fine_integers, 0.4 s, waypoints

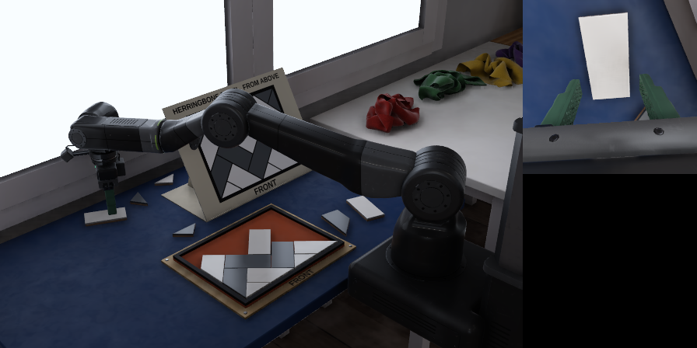R 779 313 43, 0 0 -100, 88 -48 0, 64. Base. Camera -539 1053 903, 63 -61 -47, -70 -72 -1
77850,31256,4331,26997,16048,-24,6421,0,0,0

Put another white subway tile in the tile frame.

78266,31968,2531,27004,16037,-26,6421,-4,1,-3
